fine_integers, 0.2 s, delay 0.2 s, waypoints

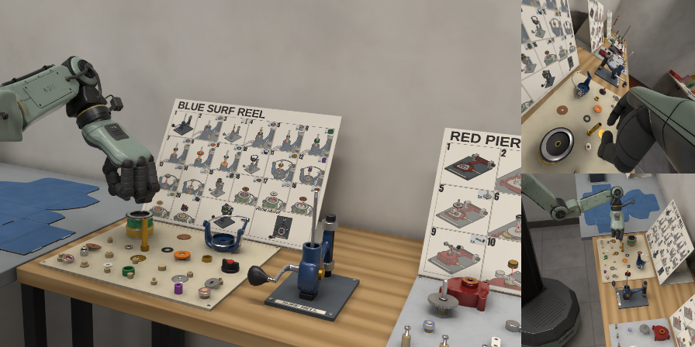R 426 418 96, 3 2 -100, 65 -76 1, 4, tips 22 40 128, 24 73 130, 8 52 90, -13 48 80. Base. Camera 360 -660 440, 28 93 -25, 96 -28 5
42562,41850,9633,-29372,-10953,-513,403,2243,3952,12848,2388,7304,13030,794,5224,8982,-1306,4811,8008,0,0,0

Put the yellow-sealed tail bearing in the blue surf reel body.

42280,42298,9418,-29304,-10893,-517,397,2234,3943,12848,2337,7275,13067,781,5161,8970,-1312,4812,8023,9,0,3
